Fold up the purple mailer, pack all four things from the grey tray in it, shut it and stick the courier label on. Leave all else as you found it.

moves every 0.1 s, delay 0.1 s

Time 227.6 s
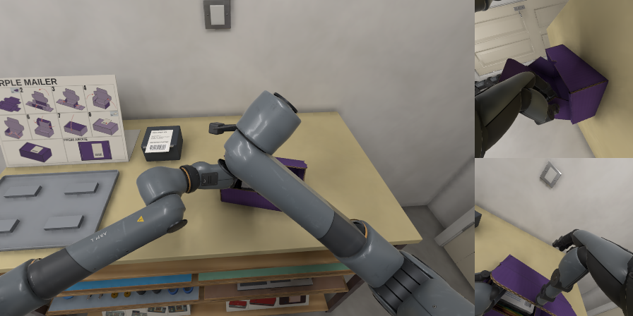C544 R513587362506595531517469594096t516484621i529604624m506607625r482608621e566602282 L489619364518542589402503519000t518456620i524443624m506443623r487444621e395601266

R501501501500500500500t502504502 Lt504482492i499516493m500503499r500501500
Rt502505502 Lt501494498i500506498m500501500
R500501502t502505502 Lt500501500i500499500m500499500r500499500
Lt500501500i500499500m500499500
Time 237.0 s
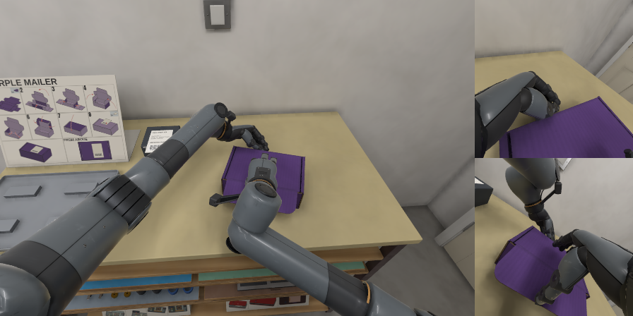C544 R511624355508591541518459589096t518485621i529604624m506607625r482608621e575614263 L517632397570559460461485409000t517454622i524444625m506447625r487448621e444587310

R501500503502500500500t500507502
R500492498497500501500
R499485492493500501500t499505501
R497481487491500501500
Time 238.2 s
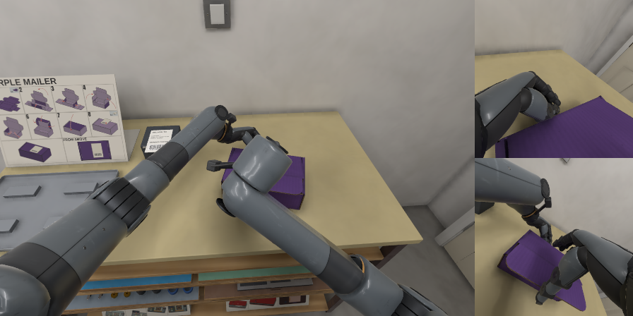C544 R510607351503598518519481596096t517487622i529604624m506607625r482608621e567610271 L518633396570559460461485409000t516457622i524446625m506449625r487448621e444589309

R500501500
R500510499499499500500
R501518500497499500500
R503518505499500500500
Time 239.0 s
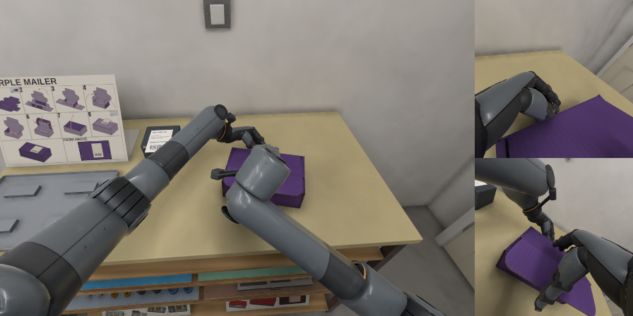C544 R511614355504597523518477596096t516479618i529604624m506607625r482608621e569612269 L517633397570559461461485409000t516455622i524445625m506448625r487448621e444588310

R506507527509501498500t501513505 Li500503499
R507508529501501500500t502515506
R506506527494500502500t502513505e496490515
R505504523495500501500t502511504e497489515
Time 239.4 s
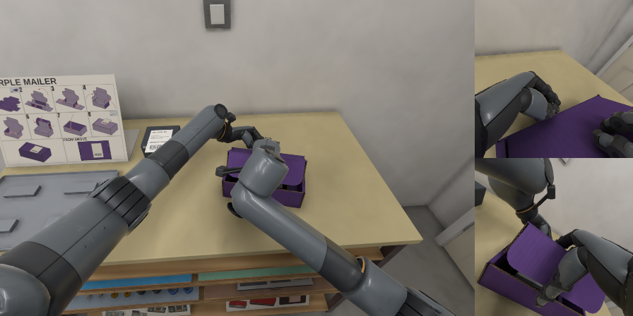C544 R514618367505596527518473595096t517487622i529604624m506607625r482608621e570609272 L517632396570559460461485409000t516456622i524446625m506448625r487448621e444588310

R503502517 Lt500501499
R501498503 Lm500501500
R498491490t501504501
R496484482503500500500t500501500
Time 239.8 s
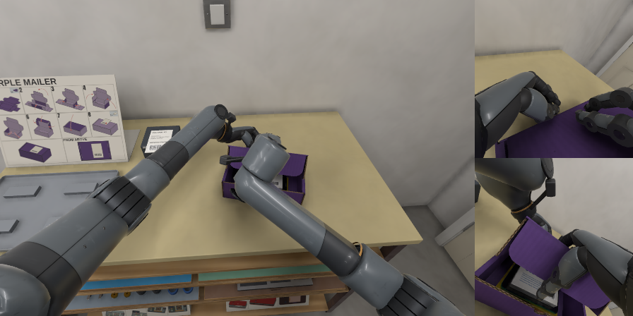C544 R515618370505597525518475595096t518493624i529604624m506607625r482608621e569607274 L517633396570559460461485409000t516457621i524446625m506448625r487448621e444588310

R495477480506500499500
R496473482507500498500t500499500 Lt500499500
R498470485507501498500t500503501i500498501m500497500r500497500
R498467487508501499500t500503501i499492501m500492500r501491500
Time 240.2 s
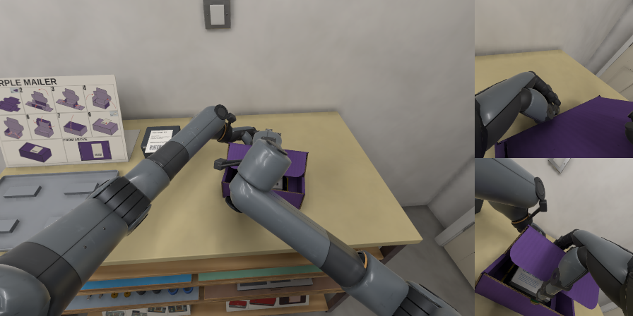C544 R513607362506594533517466592096t517491623i529604624m506607625r482607621e570609272 L517633396570559460461485409000t516457622i524447625m506448625r487448621e444588310

R498467489508500499500t500502501i499489501m500488500r501488500e503495506
R498472491506500498500i499489500m500489500r501489500 Lm500501500
R498479493504500499500t500498499i499491499m500489500r501489500
R499488496503500499500i500499500m500498500r500495500 Lm500501499
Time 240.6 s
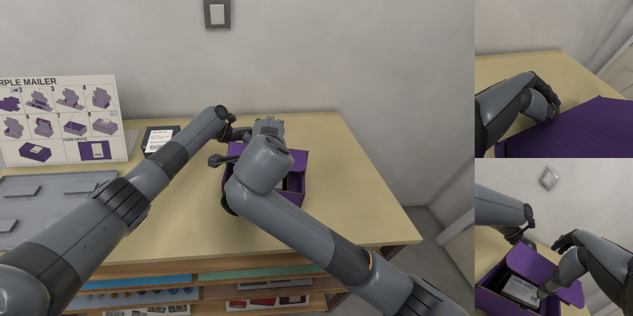C544 R512593358508590544517456588081t517493624i527590625m506593625r483592621e571607274 L517633396570559460461485409000t516457622i524447625m506449625r487448621e444588310

Rt500510502i500498500m500498500r500495500 Li500502499m500501499
R500500500500500500500t500503500i500498500m500498500r500499500
R500500500t500507500m500495500r500496500
Rt500508499i500497500m500495500 Li500502500
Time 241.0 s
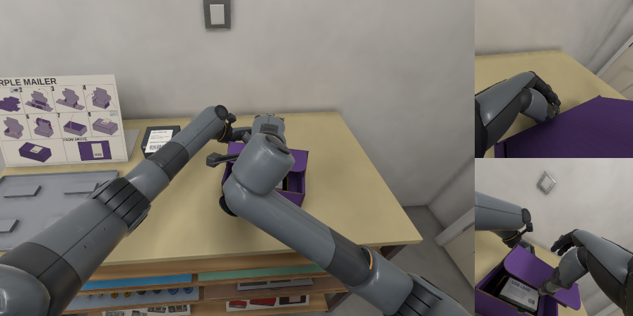C544 R512592358508589545517455587073t517498624i527587625m506589625r484588621e571607275 L517633396570559460461485409000t516458622i524447624m506449625r487448621e444589309

Rt500510500m500496500r500497500 Lt500498500
Ri500494500m500497500
Rt500520499i499486499m500492499
Rt499500500i500500499m500499500
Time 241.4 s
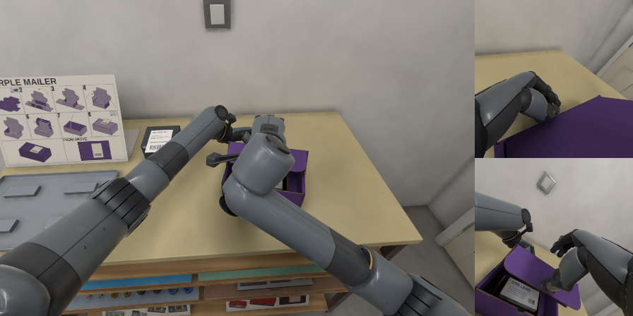C544 R512592358508589545517455587060t517508624i527583625m506585625r484586621e571607275 L518633396570559460461485409000t516458622i524447625m506449625r487448621e444589309

R501499503t500498500i500505500
R503499510499499500500
R505501515498498500500
R505507515498499501500
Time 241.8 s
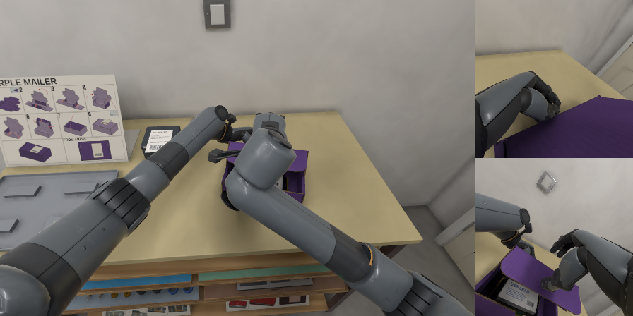C544 R513592361508590544516456588059t517509624i527585625m506584625r484586621e571606275 L518633396570559461461485409000t516458622i524447625m506449625r487448621e444589310

R504513511498499501500
R501519504
R500523499
R500524498t500500499
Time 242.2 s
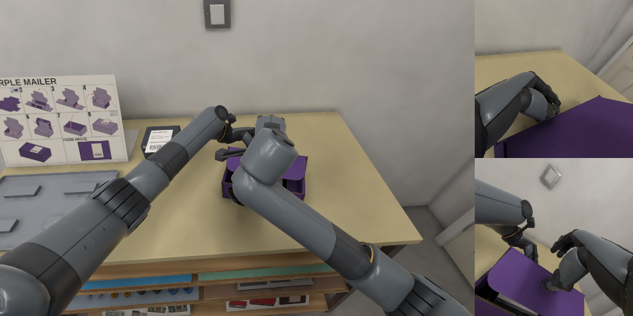C544 R514599364507591541515458590061t517508624i527585625m506585625r484586621e572607275 L518633396570559461461485409000t516458622i524447625m506449625r487448621e444589310

R500522500e505504492
R500522502t500502499e505502494
R501522503t500504500
R501520503
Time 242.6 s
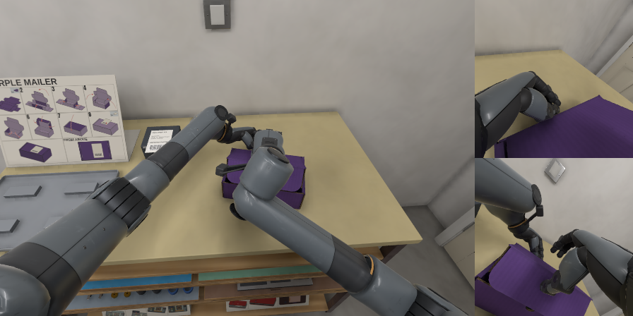C544 R514608364507591541515458590064t516504623i527585625m506585625r484586621e573609271 L517633396570559461461485409000t516457622i524447625m506449625r487448621e444589310

R501518503t500506501
R501517501t501507501
R501518500502501499500t501509501
R501516500504501499500t501510501
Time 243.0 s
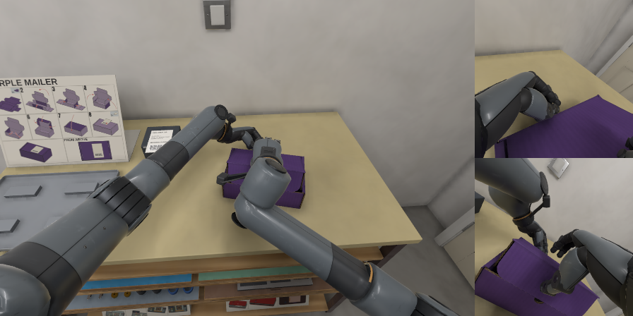C544 R514615364507591541515458590065t516504623i527585625m506585625r484586621e574610269 L517633397570559460461485409000t516456622i524446625m506448625r487448621e444588310

R501512500t501509500
Rt501508500
hold
R500500501501500500500t501506500
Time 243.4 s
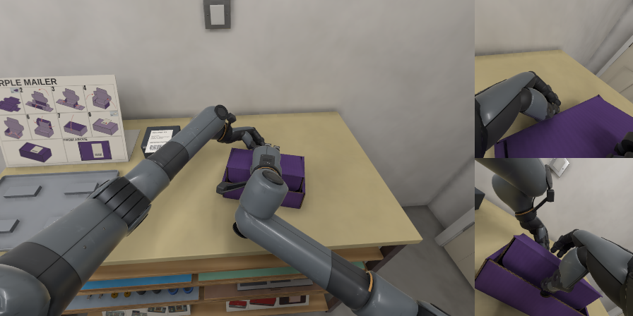C544 R514619363507590544515456588059t516509623i527585625m506585625r484586621e575612266 L517633396570559460461485409000t516456622i524446625m506448625r487448621e444588310

hold
hold
R501500503497500500500
R500501503494500501500t502504500
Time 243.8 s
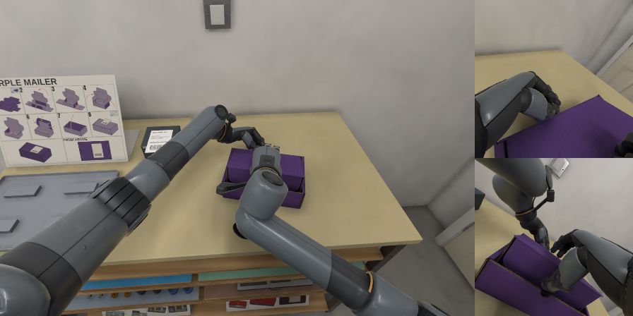C544 R514619363507590542515457589058t517510623i527585625m506585625r484586621e574612266 L517633396570559460461485409000t516457622i524446625m506448625r487448621e444588310

R500501503492500502500
R500501503491500502500 Lm500502499
R499500502491499502500e496495509
R498499500491499501500t501503501 L500499500
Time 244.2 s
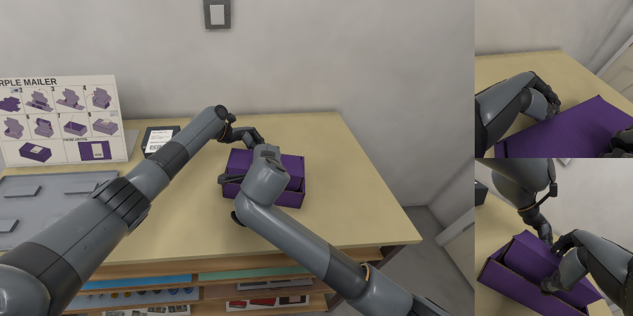C544 R514620363505595531516468593059t517510623i527585625m506585625r484586621e572611268 L517633396570559460461485409000t516457622i524446625m506448625r487448621e444588310

R498500497490500502500 L497493504500499500500
R498501495489500502500t501504500i500499500m500498500 L492484508501498500500
R498500493488500502500t500504500i500499500m500499500r500498500 L483477511503497502500t499504500i500498500m500497500r500496501
R498500493488500502500t500505500i500496500m500497500r500496500 L474474511505496504500t499514501i501490500m500493499r499492500
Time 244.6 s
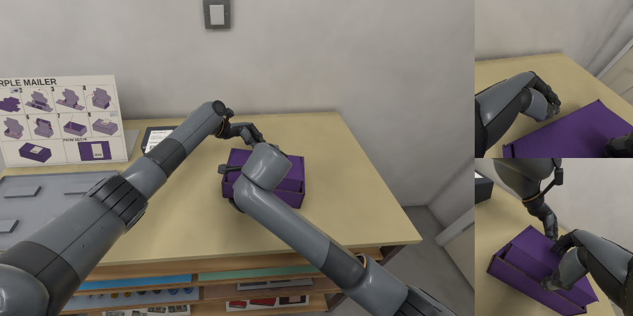C544 R513620361503599517516483597060t518511624i527586625m506589625r484585621e570610271 L515628399570560462463486408000t516457622i524446625m506448625r487448621e443588310

R498503494490500502500t499497500i500499500m500496500r500500499 L463474508508496506500t499520501i501485500m500480502r498482501e463500495
R499505495491500501500r500501500 L455477504512496508500t500517501i501486500m500485501r499486500
R499507495492500501500m500495500r500502500 L452479501513496509500t501509500m500490500
R499508496493500502500m500495500 L452479500513495509500m500497499r500497499
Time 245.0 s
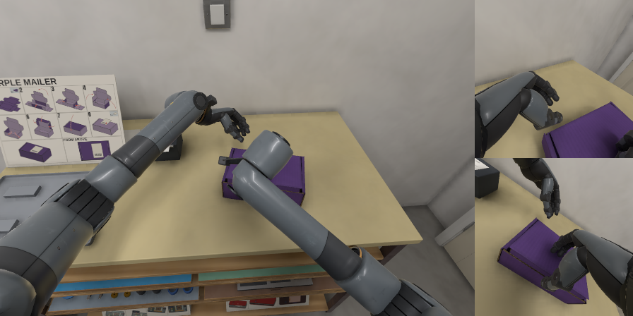C544 R513621358500600502516498599059t517510624i527584625m506587625r484585621e567609273 L498617402565572477470496405028t515476623i525432625m506432626r486432621e428588307

R499508496493500502500e501498503 L452482497514493507500
R500506497495500501500m500496500e504495505 L455486492515491504500r500499500
R500504498497500500500 L460491486514489500500t501499501
R500501499t500501500i500497500m500496500r500497500 L465494483513488497500
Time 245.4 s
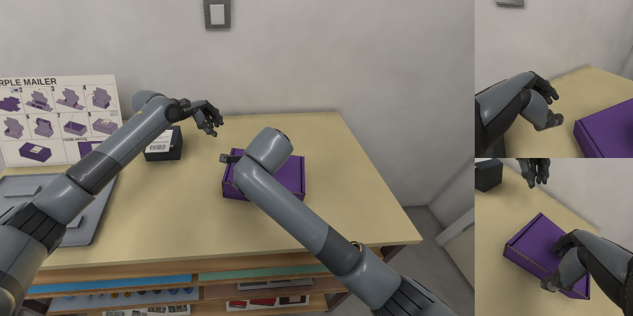C544 R512624357499600494516506598059t517509624i527585625m506584625r484585621e567608274 L477610400559581501482515403031t516477623i526430625m506430625r485430621e409590297

R500494499t500504500i500495500m500494500r500495500 L468496481513487496500t501499500
R501486501m500495500 L470496481513487496500
R505478504500497501500t500504500i500495500m500495500r500495500 L470497481513488496500
R511477506500493501500t500503500i500495500m500495500r500495500 L470498481514487496500
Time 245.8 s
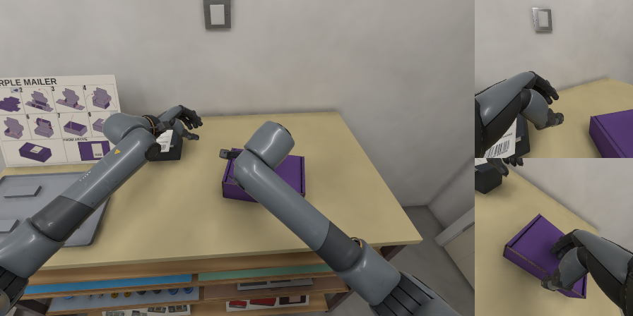C544 R513620357498600493516507599051t517512624i527580625m506578625r484580621e567607275 L463608392560575529501535406030t517476624i526430625m506430625r485430621e399599278

R518484509501488502500t500504500i500495500m500495500r500495500 L469498481514487496500
R523491513501485503500t500504500i500495500m500495500r500495500 L468499482513487497500
R526494514500484503500t500504500i500495500m500495500r500495500 L467504485514489501500
R526494514500484502500t500505500i499495500m500495500r500495500 L466511488514490505500
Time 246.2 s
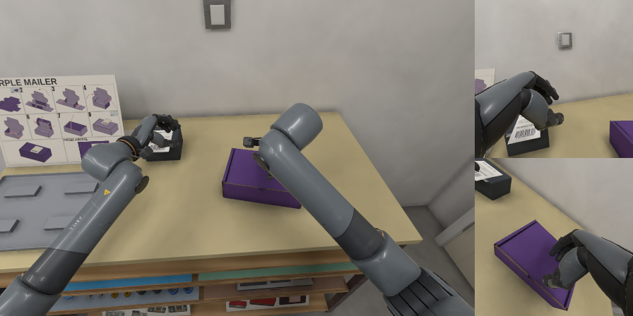C544 R521613362497600493496507600040t517516624i526574625m506572625r485574621e572605277 L449606385554564554519553418030t517476623i526430625m506430625r485430621e403611257

R525494514501483502500t500505500i499495500m500495500r500495500 L467517493513493510500
R524494514501483503500t500506500i499495500m500495500r500495500 L470520498511496513500
R525494514501484503500t500505500i499494500m500495500r500495500 L474520500509498514500
R525495513501484503500t500506500i499494500m500495500r500494500 L478519501507499513500
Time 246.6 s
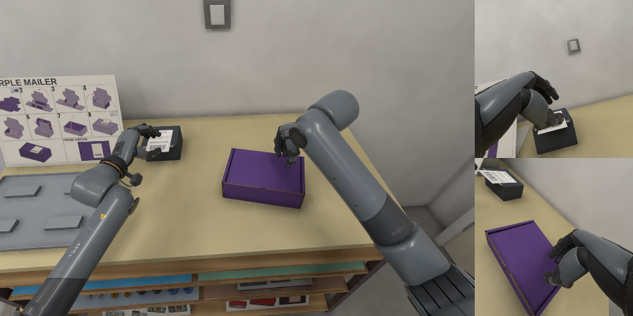C544 R531611368495600492470506595028t517522624i525568625m506565625r486568621e580601277 L434613382539560570516571431030t517476623i526430625m506430625r485430621e409616246

R523495512500485503500t500506500i499494500m500495500r500494500 L482516501506499511500
R520495511500487502500t500506500i499494500m500495500r501494500 L487511501505499508500
R516497509501490501500t500506500i499494500m500495500r501494500 L493506500
R512497507501493501500t500506500i499494500m500495500r501494500 L498502500500500501500
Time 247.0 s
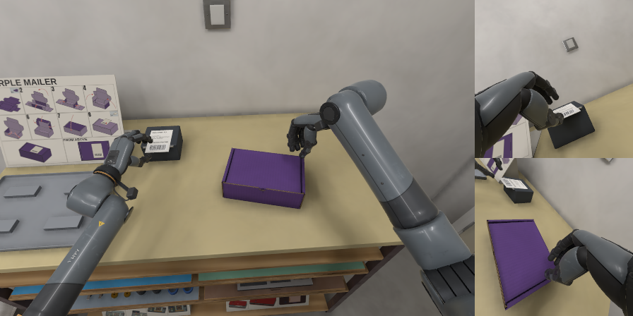C544 R541609373493599492450504587015t517529624i525561625m506559625r486561621e584596279 L427619383529559575505578437030t517476623i526430625m506430625r485430621e409616244

R506498503500496501500t500506500i499494500m500494500r501494500
Rt500506500i499493500m500494500r501494500 L500499500500500500500
R500500500t500506499
Rt500507499
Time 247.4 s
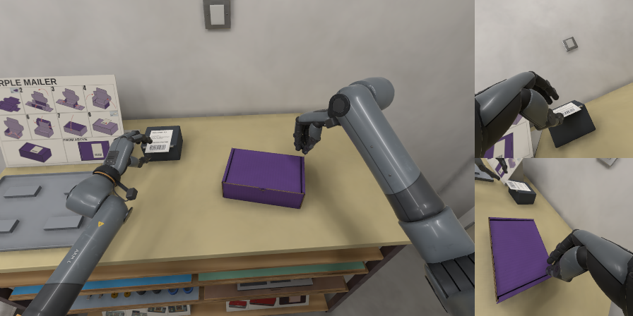C544 R543608374493599491446503584001t517536624i524554626m506552625r487554621e585594281 L427619383529559575505578437030t517476623i526430625m506430625r485430621e408616244

Rt500506498i500496498m500498499 L501501501
Rt501516494i499490495m500495497 L504505506
Rt502520492i499488494m500494497 L507510511
Rt501510496i499493497m500497498 L508513514
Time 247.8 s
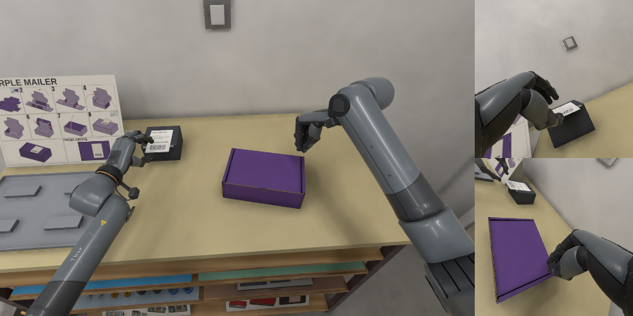C544 R543608375493599491446503584000t516542623i524551624m506550624r487552621e585594281 L428620384529559575505578437030t517476623i526430625m506430625r485430621e409616245

Rt501501500i500498499m500500501 L508514514t500498500i500504500m500503500r500503500
Rt501500500i500498500 L507512512t500496500i499506500m500505500r500505500
L506508509t500496500i499506500m500505500r500505500
R500500499t500501499i500498499m500500499 L503504505t500496500i499506500m500505500r500505500
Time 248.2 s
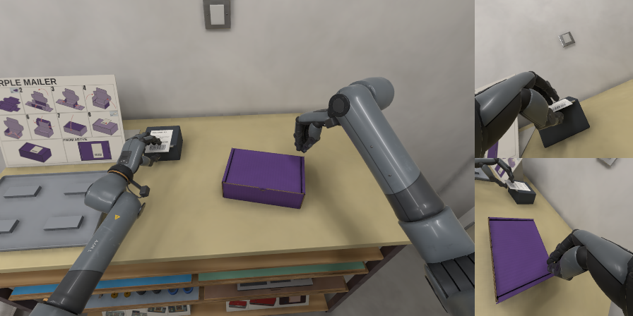C544 R543608374493599491446503584000t517541623i524552625m506550625r487552621e585594280 L431626390529559575505578437024t517474623i525434625m506433625r486433621e414618251

Lt500497500i499506500m500505500r500505500
Rm500500499 Lt500497500i499506500m500506500r500505500
Lt500496500i499507499m500506499r500501500
Lt500496500i499507499m500506499
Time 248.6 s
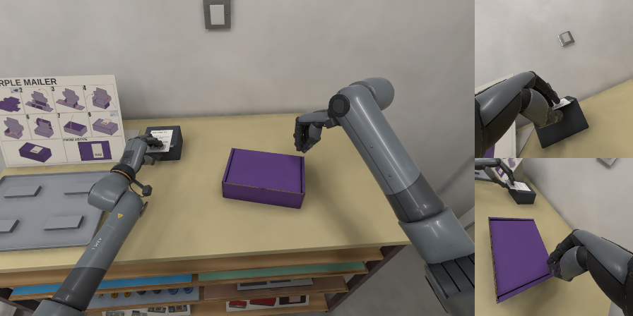C544 R543608374493599491446503584000t516540622i524552625m506550624r487552621e585594280 L431626391529559575505578437013t517470623i525441625m506440625r486438621e415618252

L500501500t500496500i499506500m500501500
Lt499500500i500503500r500501500
Rt501503500i500497499 Lt500496499i500501499m500502499
Lt500494498i500501498m500503498
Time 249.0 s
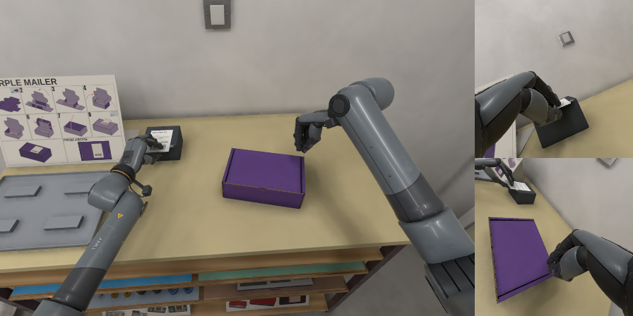C544 R543608374493599491446503584000t516540623i524552624m506550624r487552621e585594281 L431626391529559575505578437007t517468624i524448625m506440625r486438621e415618252

Lr500502499
L500500500
L499493499t500495499i500503499m500504499
L499484497t501495499i500504499m500504499r500501500
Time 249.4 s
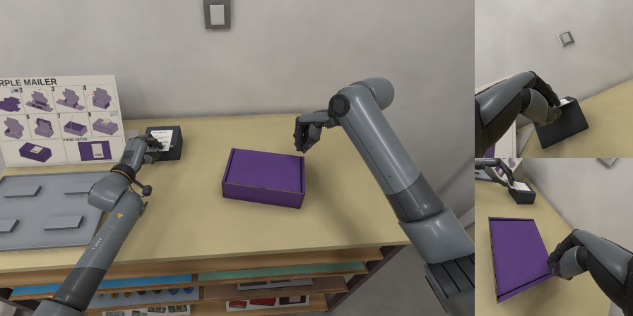C544 R543608374493599491446503584000t517541623i524552625m506551624r487552621e585594280 L431626391529559575505578437003t517464622i524447624m506441624r486440621e415618252

L500473494i500504499
L503464491t501495498i500505498m500503499
L510458490t500498499i500503499m500502500
Rt500501499 L520457490500501500500t500497499r500501500
